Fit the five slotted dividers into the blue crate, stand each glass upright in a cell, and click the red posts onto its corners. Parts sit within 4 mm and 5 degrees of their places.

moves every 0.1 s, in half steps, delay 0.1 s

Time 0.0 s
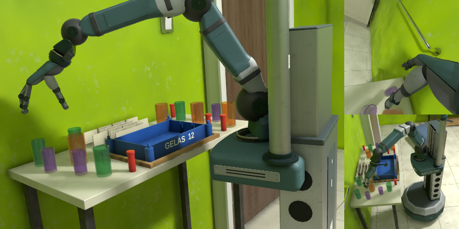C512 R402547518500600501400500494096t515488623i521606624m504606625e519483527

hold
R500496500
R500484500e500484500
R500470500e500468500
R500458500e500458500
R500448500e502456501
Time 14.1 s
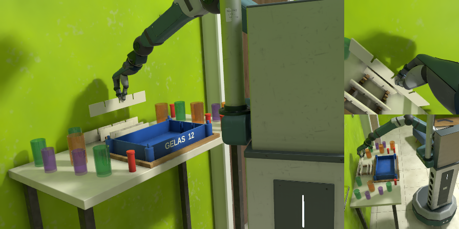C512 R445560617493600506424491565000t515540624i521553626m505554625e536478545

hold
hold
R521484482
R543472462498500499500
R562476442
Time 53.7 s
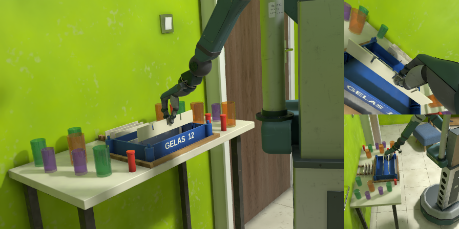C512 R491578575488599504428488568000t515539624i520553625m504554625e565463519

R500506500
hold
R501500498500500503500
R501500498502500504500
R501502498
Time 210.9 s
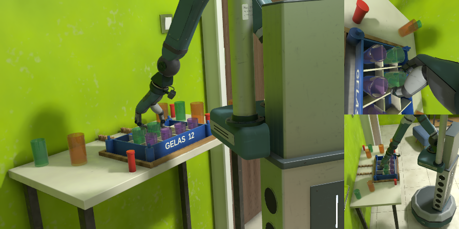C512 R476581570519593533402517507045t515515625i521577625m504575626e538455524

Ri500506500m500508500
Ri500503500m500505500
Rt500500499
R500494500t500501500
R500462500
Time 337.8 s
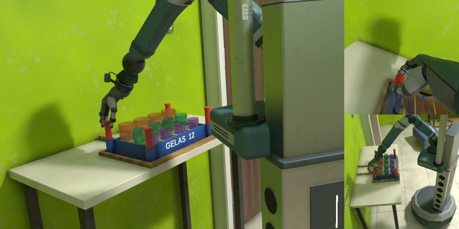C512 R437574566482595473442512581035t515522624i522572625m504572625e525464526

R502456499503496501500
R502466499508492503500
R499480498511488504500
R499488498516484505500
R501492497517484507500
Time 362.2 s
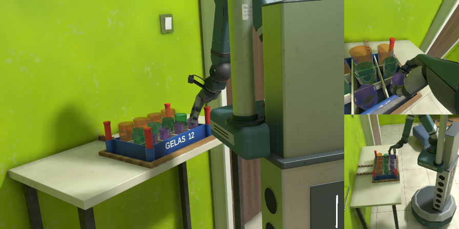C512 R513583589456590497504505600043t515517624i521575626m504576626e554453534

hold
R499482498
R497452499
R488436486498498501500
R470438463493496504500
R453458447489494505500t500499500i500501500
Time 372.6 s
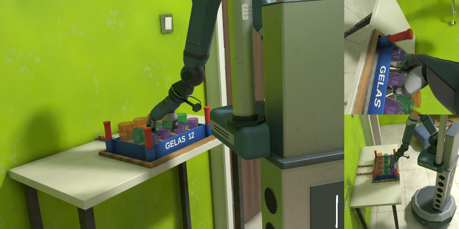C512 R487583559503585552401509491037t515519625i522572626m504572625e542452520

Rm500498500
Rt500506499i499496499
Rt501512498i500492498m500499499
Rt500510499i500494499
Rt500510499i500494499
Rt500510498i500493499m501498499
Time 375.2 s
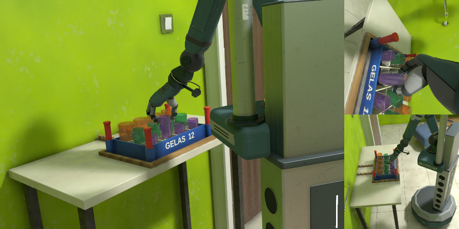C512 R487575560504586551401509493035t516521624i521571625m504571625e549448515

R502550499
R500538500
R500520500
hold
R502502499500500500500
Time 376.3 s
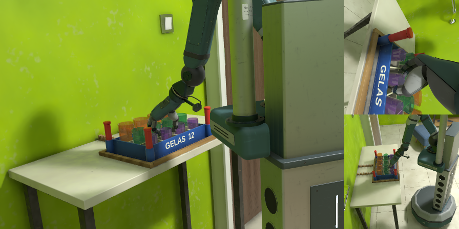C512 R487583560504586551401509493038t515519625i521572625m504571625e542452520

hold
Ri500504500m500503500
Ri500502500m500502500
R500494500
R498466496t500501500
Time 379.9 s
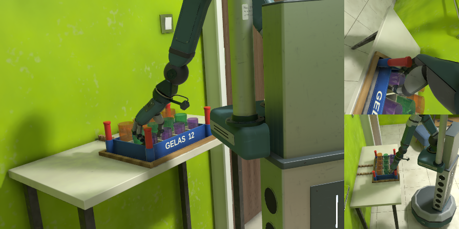C512 R476583545504589546404515478036t515522624i521574626m504573625e539452514

hold
R500498500t501510499i500492499
R500480500
R500462500
R501452502t501511498
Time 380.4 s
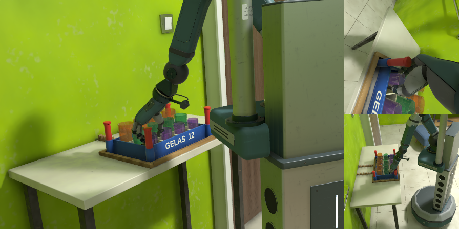C512 R475580545504589546404516478036t515522624i521573626m504572625e542451513

R500450504500502500500
R499452507t501513497i499491498m500496499
R499458507500502500500
R500474504
R499490503
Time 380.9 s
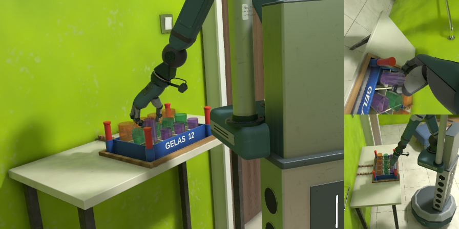C512 R476569546504589546404515479035t515522624i521573626m504572625e551447510

hold
hold
hold
R499518498498502501500
R498538496496504500500
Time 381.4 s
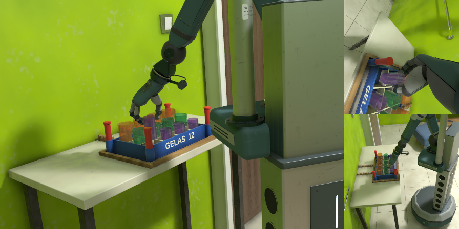C512 R475569546504589545403515479035t515522624i521573625m504572625e550447510

R499552498
R500556500
R502550499
R500538500
R499520498
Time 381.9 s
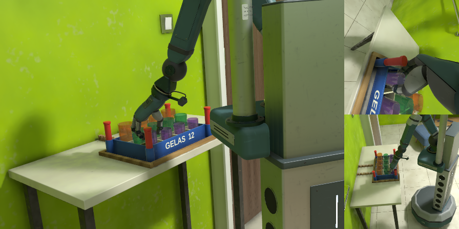C512 R475582546505590544403515480035t515522624i521573625m504572625e539452515

hold
hold
hold
Rt501510498i500493498m500497499
Rt500503500i500498500m500499500
Rt500499500i500501500m500501500
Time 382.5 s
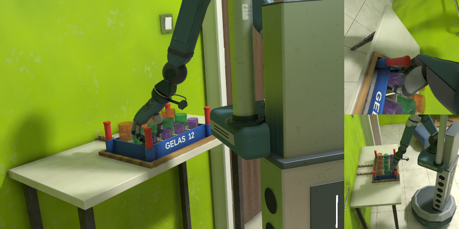C512 R475583545505590544403515480036t514521624i521573625m504572625e538453515

Rt500497500i500504500m500504500
Rt500496500i500505500m500505500
hold
Ri500501500
Rt501499500
R501494502t501499500
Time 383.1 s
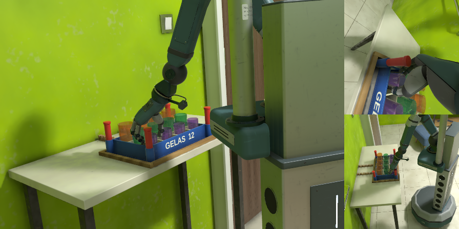C512 R475583545505590544403515480045t514517624i521577625m504577625e538453515

R501464502m500501500
R503430501
R510408506500502500500
R515404517500506500500
R522424527496516502500
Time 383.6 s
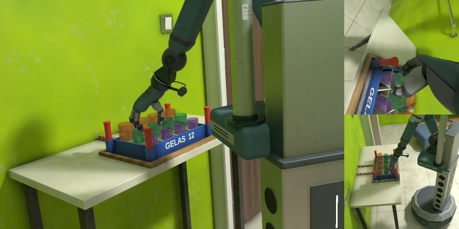C512 R476568546505590544403515481046t515516624i521577625m504578625e554446508

R528450533493524504500
R528470533489528505500
R525482532488530506500
R527490531488532508500
R529492535488532508500
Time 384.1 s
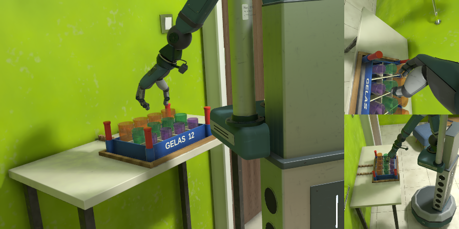C512 R483557554510593534401510504046t515516624i521577625m504578625e563445506

R532496537488532508500
R535498538490532507500
R535500538490532507500
R535500538490532507500
R536500540491532509500
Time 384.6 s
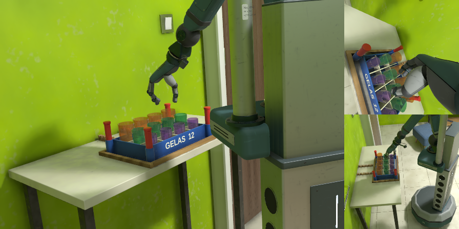C512 R491557562512597521406504533046t515516624i521577625m504578625e565444506

R536498540491534509500
R538498539491534509500
R538500539491532509500
R538500539493532508500
R538500539493532508500
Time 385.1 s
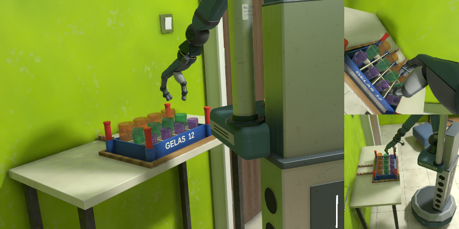C512 R499557571508599510418501557046t515516624i521577625m504578625e567444506

R538500539491532509500
R537500537494532510500
R532500533496526509500
R526500525496520506500
R514500515497512504500
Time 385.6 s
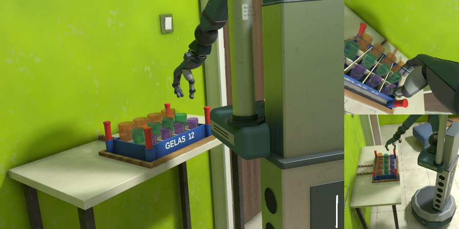C512 R508557581501600501439500579046t515516624i521577625m504578625e567444508

hold
hold
hold
hold
R496486496499502503500
R491474491496508506500
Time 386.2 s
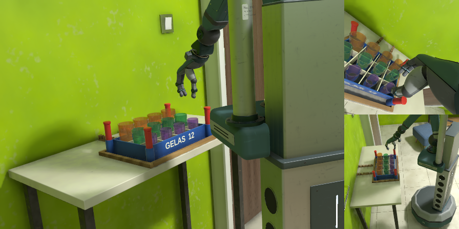C512 R509556582499600500442500582046t515516624i521577625m504578625e568444507

R493478490492516511500
R495492494489522514500
R493498495488526517500
R491500491489526519500
R489500488489526519500
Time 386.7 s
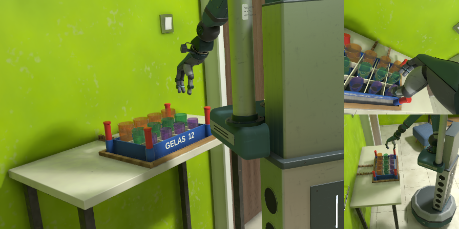C512 R506553579484599493460501591046t515516624i521577625m504578625e570444505

R487502488487526518500
R488504490487526518500
R490506489488524517500
R493508490488524517500
R494512492488526517500
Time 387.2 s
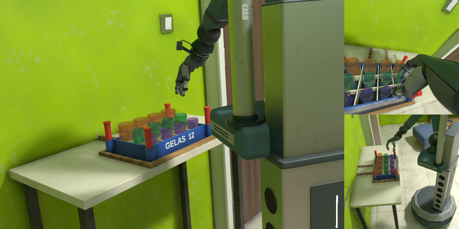C512 R503554576466593487482507598046t515516624i521577625m504578625e569444504

R494518492488524517500
R494526492490522516500
R491554491494512510500
R489580492497502504500
R493582495500498500500
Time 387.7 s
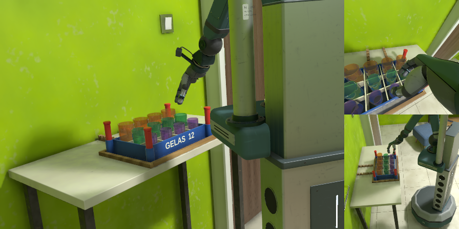C512 R500565574454588486495513599046t515516624i521577625m504578625e562446513

R498564496
R502534499
hold
hold
hold
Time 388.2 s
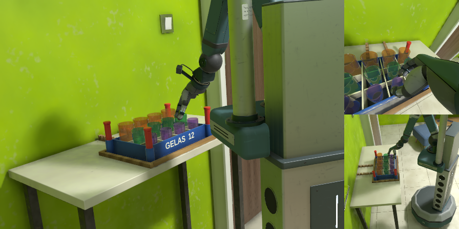C512 R500574573454588486494513599046t515516624i521577625m504578625e556448521

hold
R500520500
R500538500
R498542501
R500534500
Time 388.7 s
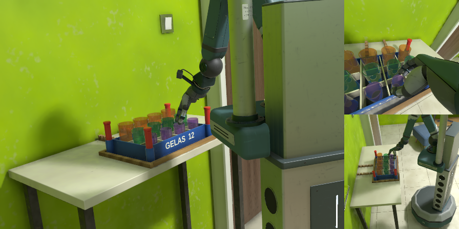C512 R500580574454588486494513599046t515516624i521577625m504578625e551451526

R502518499
R500506500
hold
Rt500505500i500495500m500496500
hold
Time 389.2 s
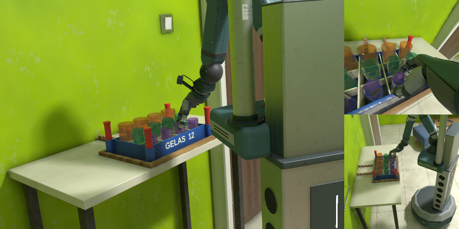C512 R500583573454588486494513599045t515517624i521576625m504577625e549452528

Rt500505500m500496500
Rt500505500i500495500m500496500
Rt500499500i501500500m500496500
Rm500496500
Rt500505499i500497499m501500500
Rt501512498i499494499m501500500
Rt501513498i499494499
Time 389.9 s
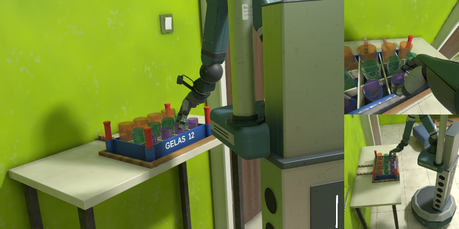C512 R500583573454588486494513599037t515520625i521572625m504572625e549452528

Rt501510498m500498499
Ri500493499m500497499
Rm500496499
Rt500509498i500492499
R500496500t501510498
R500480500
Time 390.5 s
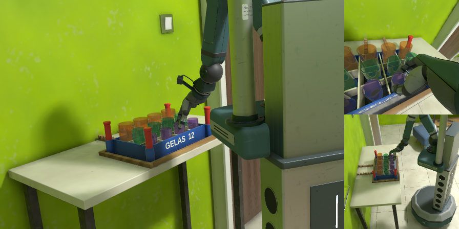C512 R500583573454588486494513599035t515521624i521572625m504572625e549452528

R501462502t501511498
R503452501
R501450502t501512498i500492498
R502452504500502500500t501513498i500491498m500496499
R503458505
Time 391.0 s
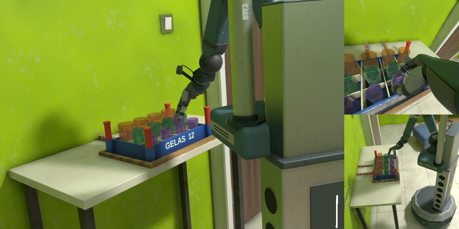C512 R500572574454588486494513599035t515522624i522572625m504572625e558447518

R503474505i499491498
hold
hold
hold
hold
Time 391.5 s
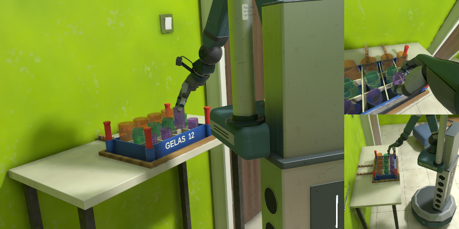C512 R500568575454588486495513599035t515522624i521572625m504572625e560446515

R500518500
R500538500
R499552503
R500556500
R502550499
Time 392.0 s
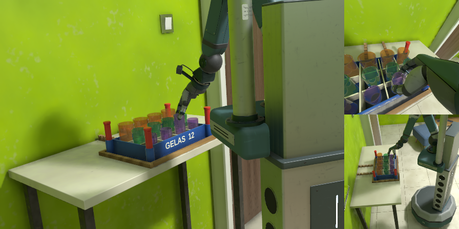C512 R500578575454588486495513599035t515522624i521572625m504572625e553450524

R502538499
R500520500
hold
hold
hold
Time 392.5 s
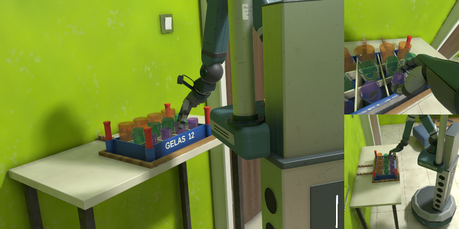C512 R500583575454588486495513599035t515522624i521572625m504572625e549452529

Rt501510498i500494499m500497499
Rt500503500i500498500m500499500
Rt500499500i500501500m500501500
Rt500497500i500503500m500503500
Rt500497500i500504500m500504500
hold
Ri500501500m500501500
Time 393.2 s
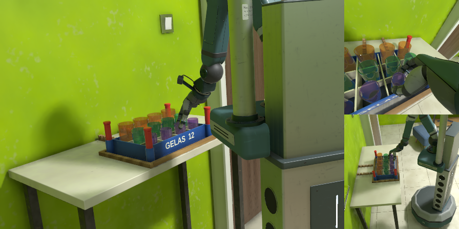C512 R500583575454588486495513599042t515518625i521575625m504575625e549452529

hold
R500496500
R501478502
R501454502
R502436499
R502428499t500495500i500506500m500506500
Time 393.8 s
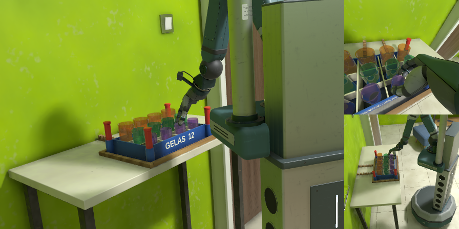C512 R500576575454588486495513599043t515517625i521576625m504576625e555448521

R507424505504498498500t500483500i500518500m500518500
R512424510504494496500t500483500i500518500m500518500
R512440510507488487500
R509460509510478484500
R508470512512474480500
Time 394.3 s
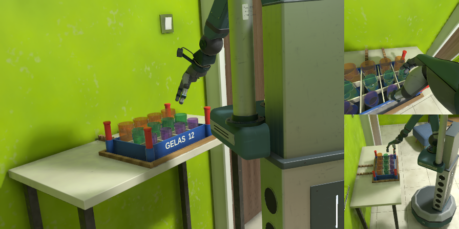C512 R503558577460591488489509599078t515501625i521594626m504594625e567444507

R513470512512474480500
R515470512512476480500
R516470514512476480500
R516470514512474478500
R516468514512474478500
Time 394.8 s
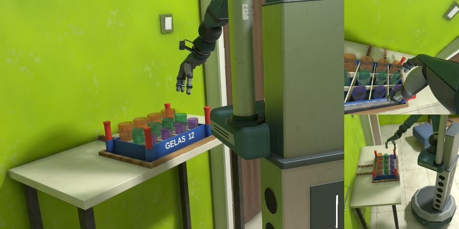C512 R507551580480598492467501594079t515500625i521594625m504594625e571444503

R516468514511476481500
R516470514511476481500
R514476511510478484500
R511482508507484487500
R506490504503492492500
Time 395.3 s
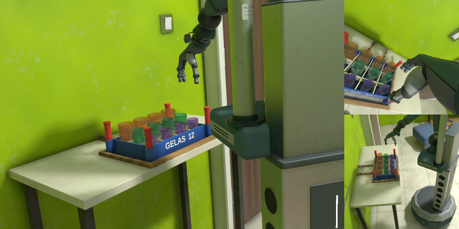C512 R512543584498600499447499585079t515500625i521594625m504594625e573444500

hold
R501500502500500500500
hold
R500500500
hold
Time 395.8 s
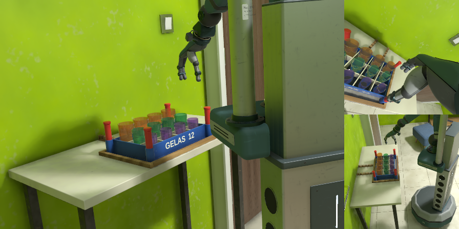C512 R512542584500600500445500584079t515500625i521594625m504594625e573444500

hold
hold
hold
hold
hold
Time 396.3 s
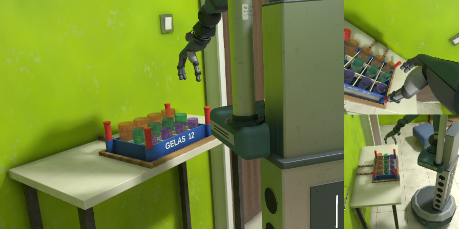C512 R512542584500600500445500584079t515500625i521594625m504594625e573444500

done
